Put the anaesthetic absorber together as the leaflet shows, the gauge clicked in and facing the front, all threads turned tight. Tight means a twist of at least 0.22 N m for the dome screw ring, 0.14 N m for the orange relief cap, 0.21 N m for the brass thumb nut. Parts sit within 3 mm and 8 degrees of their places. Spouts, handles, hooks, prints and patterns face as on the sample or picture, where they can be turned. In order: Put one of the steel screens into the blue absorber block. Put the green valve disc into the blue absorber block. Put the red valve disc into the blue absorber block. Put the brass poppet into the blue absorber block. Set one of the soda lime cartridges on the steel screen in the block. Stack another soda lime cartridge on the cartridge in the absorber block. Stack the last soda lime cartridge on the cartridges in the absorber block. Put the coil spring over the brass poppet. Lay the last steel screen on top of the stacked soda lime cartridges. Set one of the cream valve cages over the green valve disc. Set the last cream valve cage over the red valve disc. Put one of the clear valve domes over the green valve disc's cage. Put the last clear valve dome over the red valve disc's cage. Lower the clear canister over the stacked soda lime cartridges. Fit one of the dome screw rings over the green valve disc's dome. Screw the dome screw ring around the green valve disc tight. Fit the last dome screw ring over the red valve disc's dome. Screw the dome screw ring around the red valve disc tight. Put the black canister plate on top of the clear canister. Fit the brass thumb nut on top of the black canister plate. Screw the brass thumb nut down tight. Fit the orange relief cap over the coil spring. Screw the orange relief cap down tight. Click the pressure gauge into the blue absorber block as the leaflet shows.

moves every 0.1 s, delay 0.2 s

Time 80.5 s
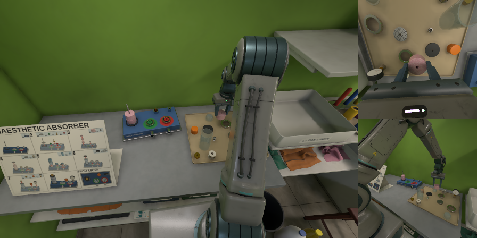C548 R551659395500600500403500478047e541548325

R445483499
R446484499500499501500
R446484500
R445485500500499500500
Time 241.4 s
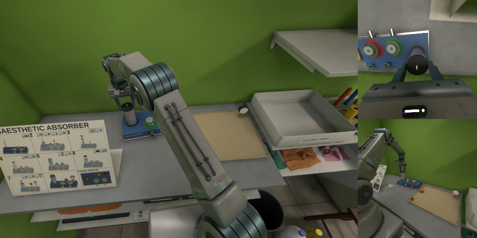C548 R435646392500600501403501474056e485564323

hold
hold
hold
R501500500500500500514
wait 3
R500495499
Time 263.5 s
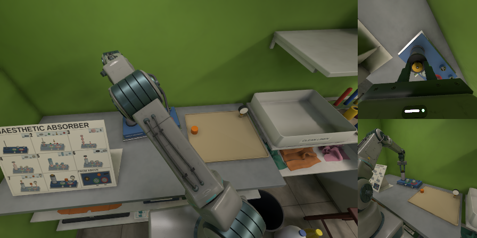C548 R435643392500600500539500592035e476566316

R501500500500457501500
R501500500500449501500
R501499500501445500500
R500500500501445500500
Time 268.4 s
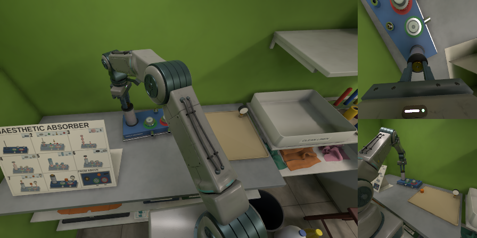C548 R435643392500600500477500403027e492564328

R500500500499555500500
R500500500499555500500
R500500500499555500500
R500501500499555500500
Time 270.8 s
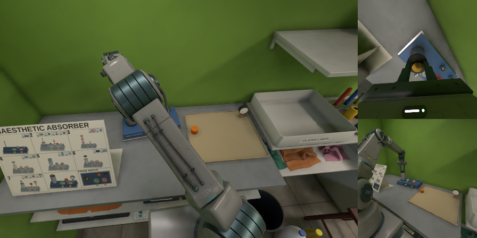C548 R435643392500600500538500593035e476565316

R501500500500449500500
R501500500500446500500
R500500500500445500500
R500499500501444501500
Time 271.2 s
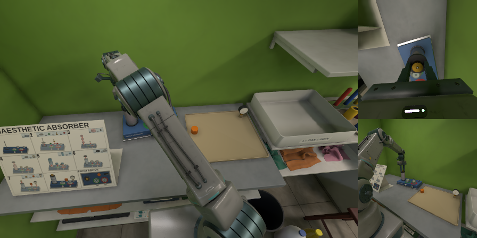C548 R435643392500600500484500599035e479565318

R500499500501445501500
R501499500500445500500
R501500500500445500500
R500500500500445500500
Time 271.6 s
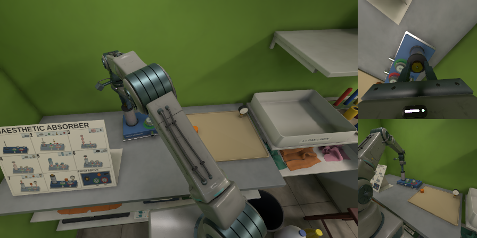C548 R435643392500600501419499559035e483563320

R500500500501445500500
R500500500501445500500
R501500500500445500500
R501500500500445500500
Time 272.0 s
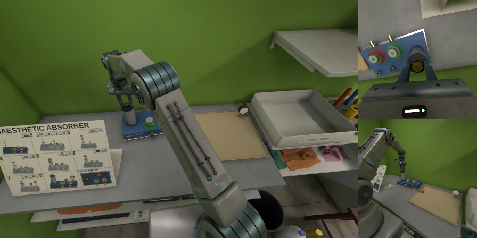C548 R434643392500600500401500485035e487563323

R501500500500445500500
R500500500500445500500
R500499500500445500500
R500500500501445500500
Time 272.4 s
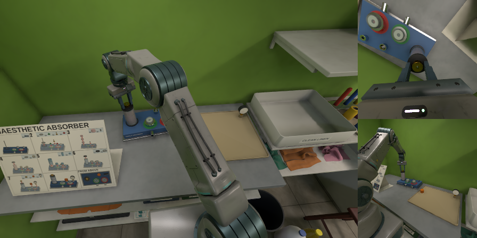C548 R435643392500600500440500420035e490564327

R500500500501444500500
R500500499500444500500
R500500500500445500500
R500500500500445500500
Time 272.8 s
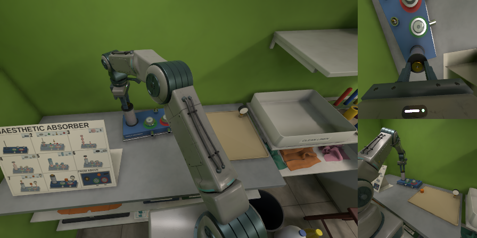C548 R435643392500600500514500401035e494564329

R501500500500445500500
R500500500500445500500
R500500500500446501500
R500500500500452501500
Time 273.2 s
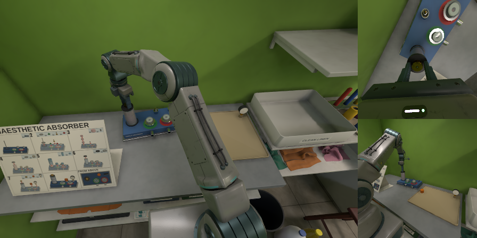C548 R435643392500600500580500439035e497566333

R501500500500460500500
R501500500500476500500
R500499500500490500500
hold
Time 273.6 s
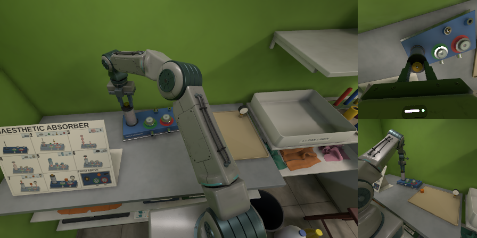C548 R435643392500600500600500503035e500568335

hold
R499500500500501500465
hold
hold
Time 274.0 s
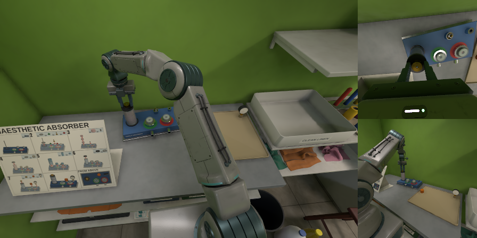C548 R435643392500600500599500512035e500568335

hold
R501500500500502500500
R501500500500515500500
R500500500500530500500
R500500500500543500500
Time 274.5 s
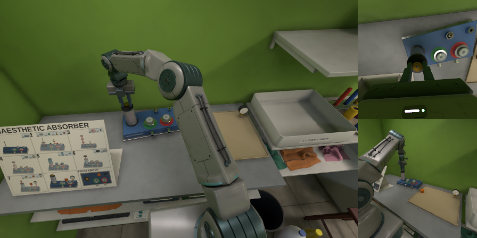C548 R435643392500600500599500510026e500568335

R500500500500551500500
R500500500500555500500
R500501500500555500500
R500501500499555500500
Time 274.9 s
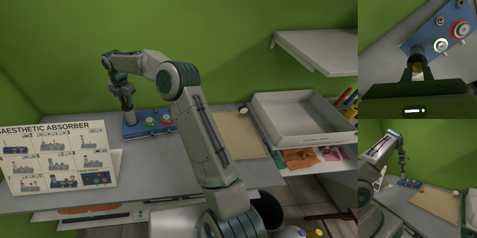C548 R435643392500600500590500457026e498566333

R500501500499555500500
R500501500499555500500
R500501500499555500500
R500501500499556500500
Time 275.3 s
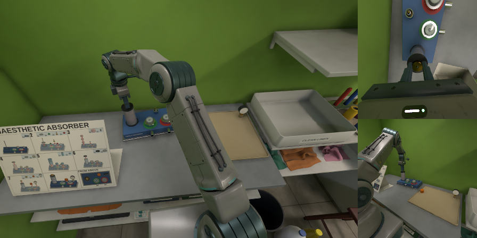C548 R435643392500600500534500406026e495565330

R500501500499556500500
R500501500499555500500
R500501500499555500500
R500501500499555500500
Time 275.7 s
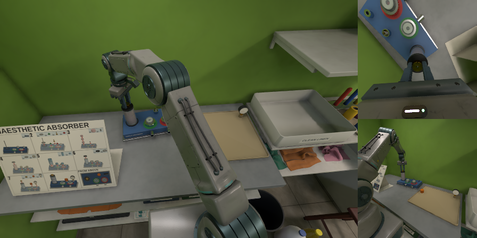C548 R435643392500600501458501409026e491563327

R500501500498555500500
R500501500498555500500
R500501500499555501500
R500501500500556500500
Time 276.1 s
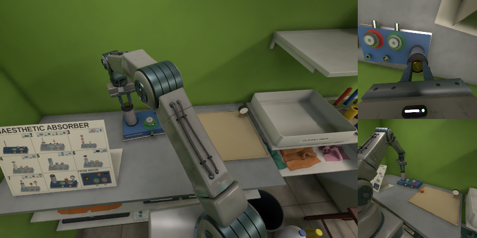C548 R435643392500600501406500465026e487563324

R500501500499556500500
R500501500499555500500
R500501500499555500500
R500501500500555500500
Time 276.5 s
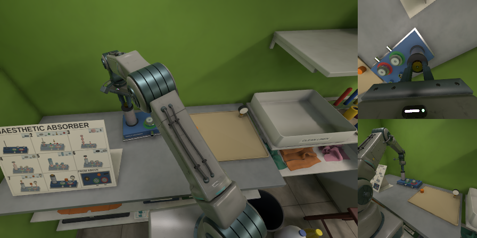C548 R435643392500600500409500541026e483564321

R500501500500555500500
R500502500499555500500
R500502500499554500500
R500502500499549500500
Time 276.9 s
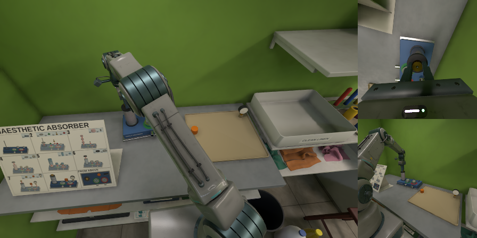C548 R435643392500600500464500593026e480564318

R500502500499541500500
R500501500499524500500
R500501500499509500500
hold
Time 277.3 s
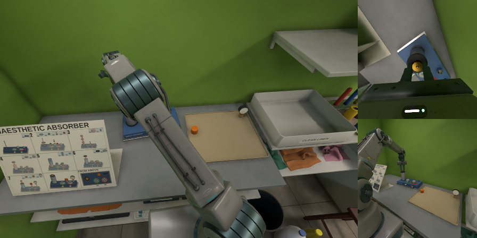C548 R435643392500600501531499595026e476565316

hold
R500501500499500500510
hold
R500501500
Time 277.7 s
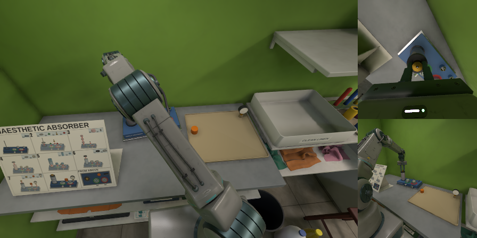C548 R435643392500600501539499592026e476565316

hold
R500500500500497500500
R500500500500484500500
R500500500500469500500
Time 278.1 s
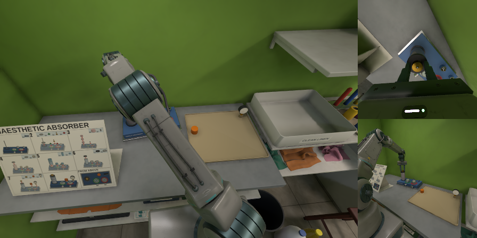C548 R435644392500600500538500592036e476566316

R500499500501456500500
R500499500501448500500
R501500499500445500500
R501500500500444500500
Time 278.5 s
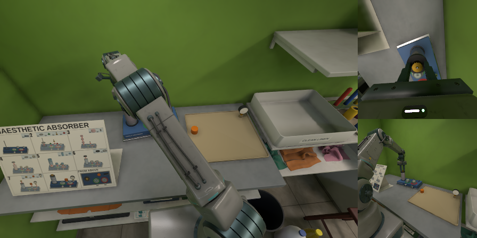C548 R435644392500600501492499600036e478565317

R501500500500444501500
R500499500500444501500
R500500500500444500500
R500500500501444500500
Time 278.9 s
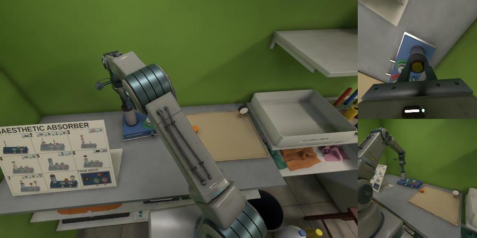C548 R435644392500600500424500565036e482564320

R500500500501444500500
R500499500500443500500
R500500500500443500500
R501500500500444500500
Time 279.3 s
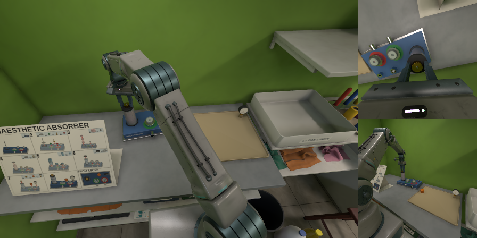C548 R435644392500600501400500491036e486563323

R501499499500444500500
R501499500500444500500
R500501500500444500500
R499501500501444501500
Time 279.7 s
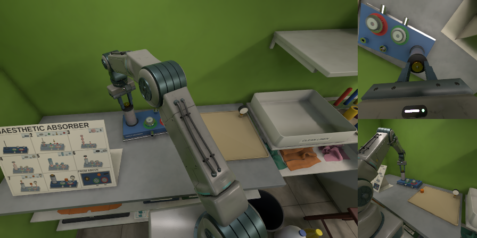C548 R435643392500600500437500422036e490564326

R500500500501444501500
R501499500500444500500
R500500500500444500500
R500500500500444500500
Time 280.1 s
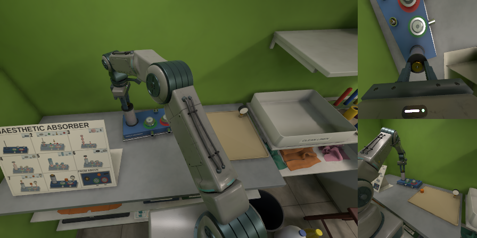C548 R435644392500600500511500401036e494564329

R501500500501444500500
R500499500501444500500
R500500500500443500500
R500500500500444500500
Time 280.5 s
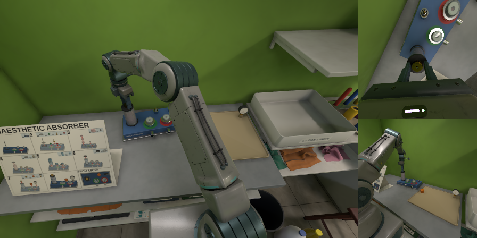C548 R435644392500600500578500438036e497566332

R501501500500451500500
R500500500500459500500
R500500500500475500500
hold
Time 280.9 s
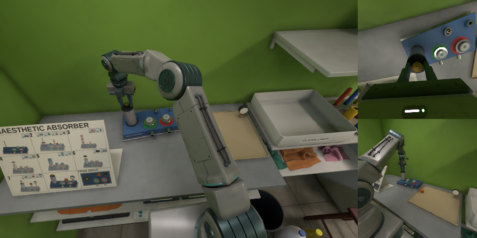C548 R435644392500600500600500506036e500568335

hold
hold
R500500500500500500465
hold
hold
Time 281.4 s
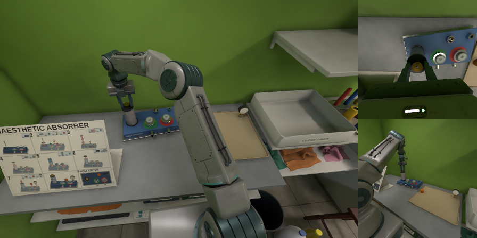C548 R435644392500600500598500521036e501568336

hold
R501500500500509500500
R501500500500524500500
R500500500500539500500
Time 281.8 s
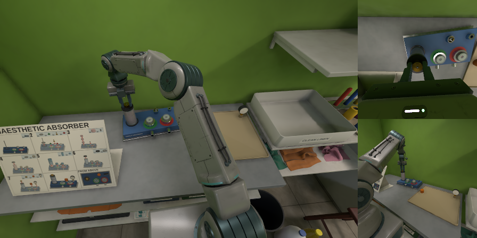C548 R435644392500600500598500522027e501569336

R500500500500550500500
R500500500500556500500
R500500500500558500500
R500500500500558500500
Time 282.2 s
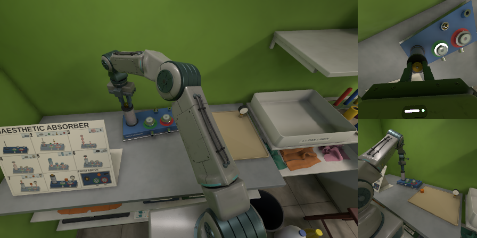C548 R435644392500600500596500473027e499567334

R500500500500557500500
R500500500499557500500
R500500500499558500500
R500500500499558500500
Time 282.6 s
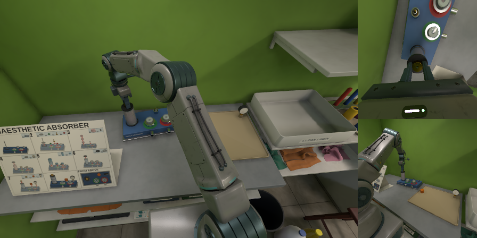C548 R435644392500600500547500412027e495565331

R500500500499558500500
R500500500499558500500
R500500500499558500500
R500500500499558500500
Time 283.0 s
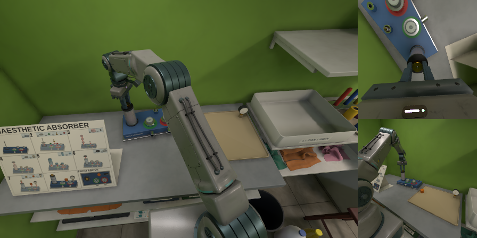C548 R435644392500600500468500405027e492564328

R500500500499557500500
R500500500499557500500
R500500500500558500500
R500500500500558500500
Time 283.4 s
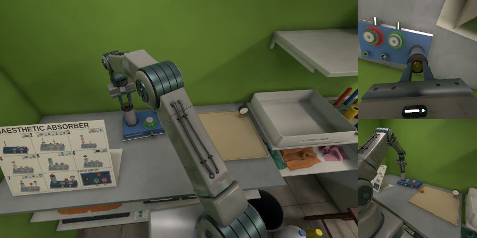C548 R435644392500600500409500458027e488563324

R500500500500558500500
R500500500499558500500
R500501500499558500500
R500501500499558500500
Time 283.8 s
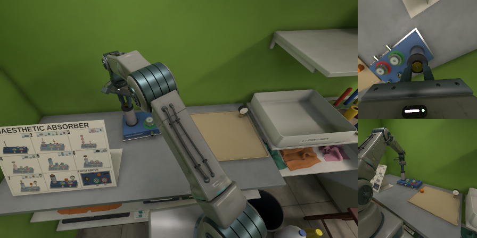C548 R435644392500600500407500538027e484563321

R500501500499558499500
R500501500499554499500
R500501500500548500500
R500501500500540500500
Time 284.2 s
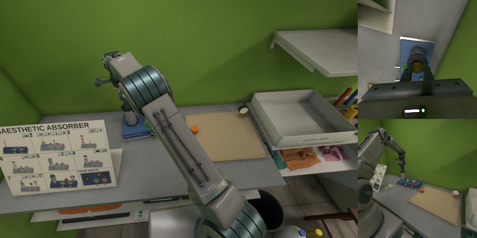C548 R435644392500600500463500593026e480564319

R500501500500532500500
R500501500500522500500
R500500500500512500500
hold
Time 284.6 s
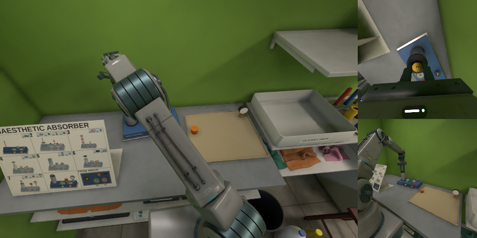C548 R435644392500600500519500598028e477565317

hold
R500500500499515500500
R500500500499529500500
R500500499500531500500
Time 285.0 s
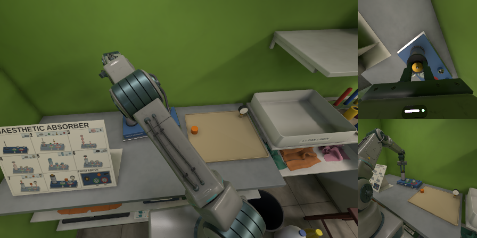C548 R435644392500600501529499596027e476565316

R501500499500524500500
R500500499500513500500
hold
hold
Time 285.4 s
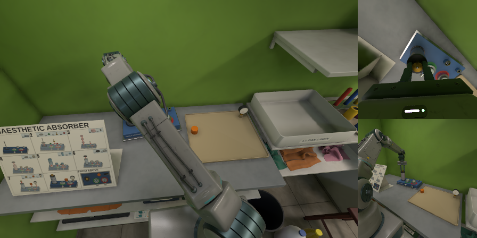C548 R435644392500600500562500579026e475566315

R500500500499513500500
R500500500499525500500
R500501500500527500500
R500501500500521500500e493504496
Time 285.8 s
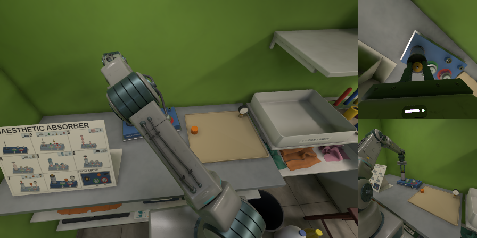C548 R435644392500600500568500573026e474566315

R500500499499512500500
hold
R500500500500502500500
hold
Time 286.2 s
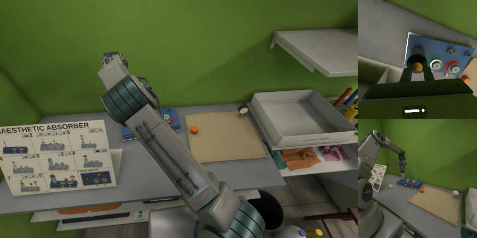C548 R435644392500600500586500551027e472568314

hold
R500500500500501500522
hold
hold
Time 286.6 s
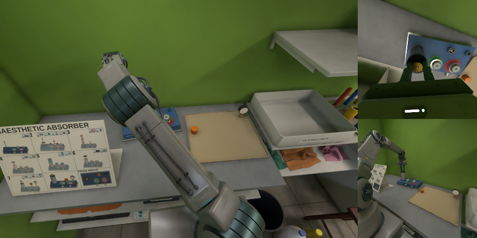C548 R435644392500600500586500551027e472568314

hold
R501499500
R501491500
R504483499
